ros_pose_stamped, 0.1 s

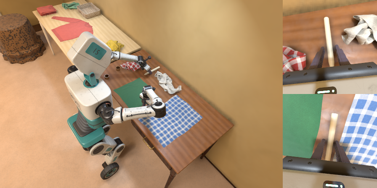R 428 -167 795, 0 0 -100, 6 -100 0, 38. L 751 172 798, 50 0 -86, -1 -100 -1, 42. Base. Camera -217 -845 2118, 42 49 -77, 78 -62 3
right_pose: {position: {x: 0.4277, y: -0.1672, z: 0.7949}, orientation: {x: 1.000, y: 0.029, z: -0.002, w: 0.002}}
right_gripper: {position: 0.0379}
left_pose: {position: {x: 0.7513, y: 0.1724, z: 0.7984}, orientation: {x: -0.965, y: 0.006, z: -0.262, w: 0.004}}
left_gripper: {position: 0.0420}
base: {forward: 0.0000, left: 0.0000, turn_left: 0.000}

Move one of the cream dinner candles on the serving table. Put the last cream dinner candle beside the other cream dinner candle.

right_pose: {position: {x: 0.4276, y: -0.1672, z: 0.7947}, orientation: {x: 1.000, y: 0.029, z: 0.002, w: 0.002}}
right_gripper: {position: 0.0340}
left_pose: {position: {x: 0.7512, y: 0.1722, z: 0.7984}, orientation: {x: -0.965, y: 0.006, z: -0.262, w: 0.004}}
left_gripper: {position: 0.0380}
base: {forward: -0.0001, left: 0.0000, turn_left: 0.000}
